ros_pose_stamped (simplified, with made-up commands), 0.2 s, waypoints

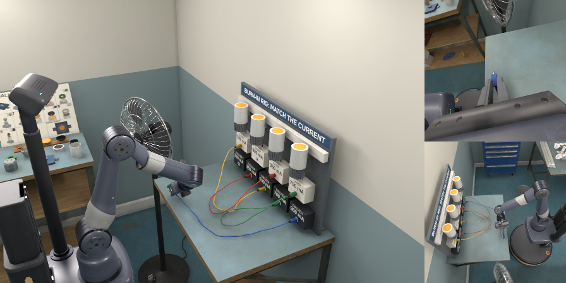R 431 156 921, -12 69 -71, 99 16 0, 12. Base. Camera -15 -1159 1901, 38 80 -47, 90 -43 -1
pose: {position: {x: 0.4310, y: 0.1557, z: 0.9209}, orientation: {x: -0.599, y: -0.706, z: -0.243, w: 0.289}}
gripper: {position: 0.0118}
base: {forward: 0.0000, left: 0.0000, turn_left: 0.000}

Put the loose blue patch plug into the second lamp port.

pose: {position: {x: 0.4302, y: 0.1598, z: 0.9625}, orientation: {x: -0.598, y: -0.707, z: -0.244, w: 0.290}}
gripper: {position: 0.0000}
